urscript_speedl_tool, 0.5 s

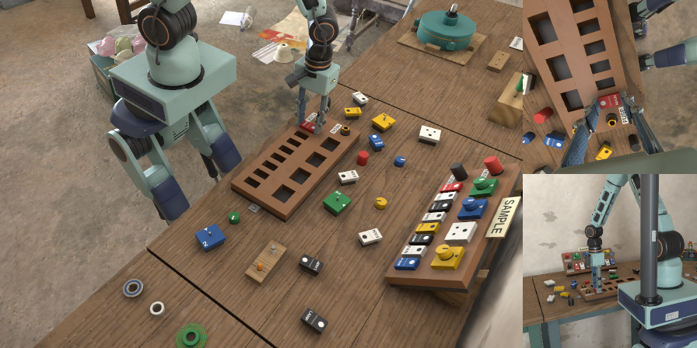R 143 724 859, 0 100 0, -80 0 61, 44. Base. Camera 777, 1 74 68, 100 -2 0

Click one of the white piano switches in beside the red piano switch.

speedl(in_tool([-0.002, 0.001, -0.001, 0.00, 0.00, 0.00]), a=5)
rq_move(145)
set_base([0.000, 0.000, 0.000])
